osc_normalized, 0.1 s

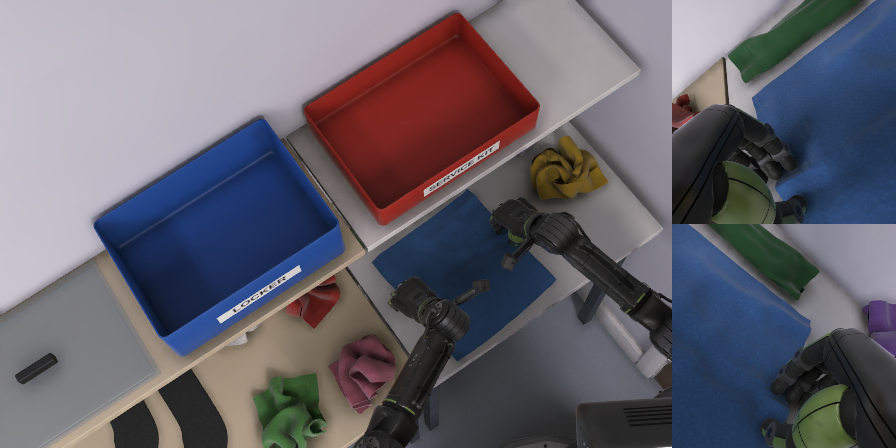R 557 -231 16, 1 1 -100, 100 6 1, 21, tips 15 29 125, 21 65 125, 4 66 125, -13 65 122, -28 68 110. L 537 11 15, 1 0 -100, -100 -8 -1, 22, tips 15 -28 124, 21 -65 126, 4 -65 125, -13 -66 122, -28 -67 109. Base. Camera 50 321 1932, 36 -13 -92, -55 -83 -10

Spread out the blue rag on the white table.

[0.000, 0.000, 0.000, 0.000, 0.000, 0.000, 0.74, 0.000, 0.000, 0.000, 0.000, -0.008, 0.000, 0.000, -0.008, 0.000, 0.000, -0.008, 0.000, 0.000, -0.007, 0.000, 0.000, 0.000, 0.000, 0.000, 0.000, 0.000, 0.71, 0.000, -0.008, 0.000, 0.000, 0.009, 0.000, 0.000, 0.008, 0.000, 0.000, 0.008, 0.000, 0.000, 0.007, 0.000, 0.000, 0.000, 0.000]
